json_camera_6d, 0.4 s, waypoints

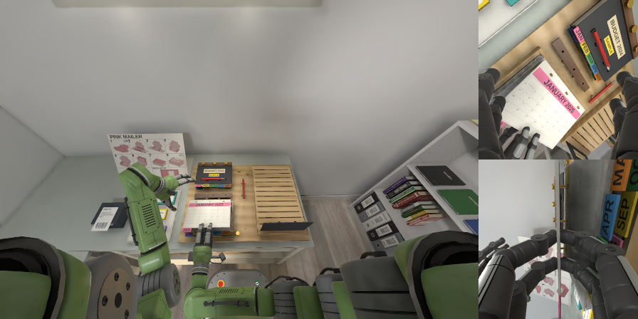R -145 298 710, -2 -65 76, 1 76 65, 0, tips 19 -5 145, 18 7 146, -18 7 145, -18 -6 145. L -258 147 712, 21 35 91, 53 -82 20, 126, tips 18 74 147, 18 -74 147, -18 -74 147, -18 74 147. Base. Camera 863, 0 -63 -77
{"right": {"position": [-0.145, 0.298, 0.710], "rotation": [1.000, -0.023, 0.005, 0.014, 0.757, 0.653], "gripper": 0.000, "thumb": [0.019, -0.005, 0.145], "index": [0.018, 0.007, 0.146], "middle": [-0.018, 0.007, 0.145], "ring": [-0.018, -0.006, 0.145]}, "left": {"position": [-0.258, 0.147, 0.712], "rotation": [-0.819, -0.445, 0.361, 0.534, -0.823, 0.196], "gripper": 0.126, "thumb": [0.018, 0.074, 0.147], "index": [0.018, -0.074, 0.147], "middle": [-0.018, -0.074, 0.147], "ring": [-0.018, 0.074, 0.147]}, "base": [0.000, 0.000, 0.000]}

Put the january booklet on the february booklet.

{"right": {"position": [-0.145, 0.300, 0.709], "rotation": [1.000, -0.015, 0.015, 0.002, 0.778, 0.629], "gripper": 0.001, "thumb": [0.019, -0.008, 0.145], "index": [0.018, 0.010, 0.145], "middle": [-0.018, 0.010, 0.145], "ring": [-0.018, -0.009, 0.145]}, "left": {"position": [-0.259, 0.147, 0.712], "rotation": [-0.819, -0.446, 0.360, 0.534, -0.822, 0.197], "gripper": 0.126, "thumb": [0.018, 0.074, 0.147], "index": [0.018, -0.074, 0.147], "middle": [-0.018, -0.074, 0.147], "ring": [-0.018, 0.074, 0.147]}, "base": [0.000, 0.000, 0.000]}
